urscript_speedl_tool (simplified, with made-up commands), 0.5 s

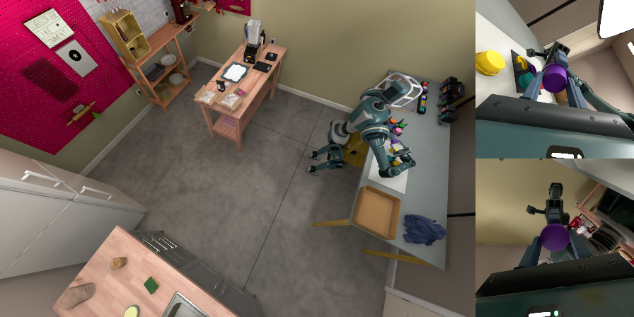R 1397 1327 733, -17 -1 98, -63 77 -10, 54. L 1393 1326 766, 16 0 -99, -59 -80 -10, 45. Base. Camera 1476, -4 91 42, 100 4 0

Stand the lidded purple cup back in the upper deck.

right: speedl(in_tool([0.000, -0.001, 0.000, 0.00, 0.00, 0.00]), a=5)
right: rq_move(153)
left: speedl(in_tool([0.000, -0.001, 0.000, 0.00, 0.00, 0.00]), a=5)
left: rq_move(118)
set_base([0.000, 0.000, 0.000])
